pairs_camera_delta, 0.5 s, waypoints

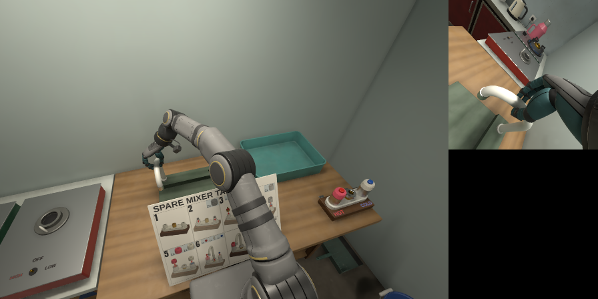R -269 63 742, -1 71 70, -96 18 -20, 18, tips 13 23 105, 20 54 105, 6 54 105. Base. Camera 761, 0 -73 -68

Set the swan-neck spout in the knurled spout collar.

position x=+0 y=+0 z=+0 grip=-18 thumb thumb_x=+2 thumb_y=+23 thumb_z=-8 index index_x=-1 index_y=-11 index_z=-4 middle middle_x=-1 middle_y=-11 middle_z=-5 | base forward=+0 left=+0 turn_left=+0.0
